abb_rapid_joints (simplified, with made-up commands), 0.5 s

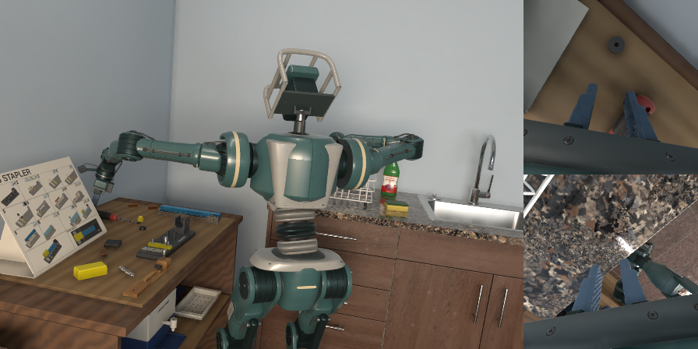R joints 125 72 -119 125 -79 88 -70, 356 -299 182, 0 0 -100, -86 -50 0, 25. L joints 104 75 -124 68 -97 70 -97, 432 654 70, 2 30 -95, 100 -6 0, 36. Torso joints 384. Base. Camera -1358 549 577, 94 -29 -19, -28 -96 9
T_ROB_R: MoveAbsJ [125.2,71.8,-119.0,124.9,-78.7,87.7,-70.1], v10, fine, tool0;
T_ROB_R: g_MoveTo 24.8;
T_ROB_L: MoveAbsJ [103.9,74.5,-123.6,67.7,-96.9,69.9,-97.0], v10, fine, tool0;
T_ROB_L: g_MoveTo 35.8;
Set_torso [384.2];
Set_base [0.0,0.0,0.0];

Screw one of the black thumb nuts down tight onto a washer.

T_ROB_R: MoveAbsJ [125.1,71.8,-119.0,125.0,-78.8,87.7,-70.1], v10, fine, tool0;
T_ROB_L: MoveAbsJ [96.7,72.3,-122.6,52.3,-90.3,59.8,-118.1], v150, fine, tool0;
